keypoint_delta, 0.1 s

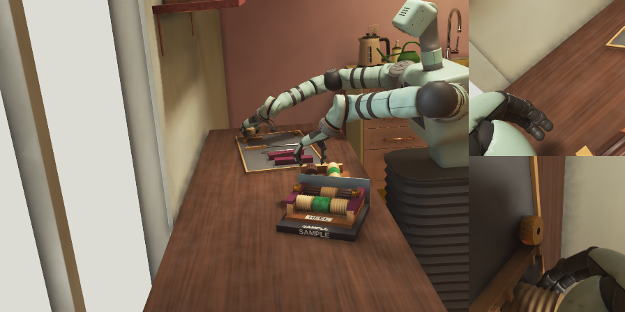R 24 591 2120, 1 71 71, -100 0 2, 36, tips 13 13 105, 20 62 106, 5 62 105. L 195 503 1431, 2 98 21, 99 0 -12, 52, tips 13 -7 104, 18 -72 105, 3 -72 105. Base. Camera 625, -3 31 95, 100 8 0

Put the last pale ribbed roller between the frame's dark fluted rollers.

R501494500485499500514500500t501517497i499491499m500491498 L500501501504499499495499500t500500500i500500500m500501500 B500500500
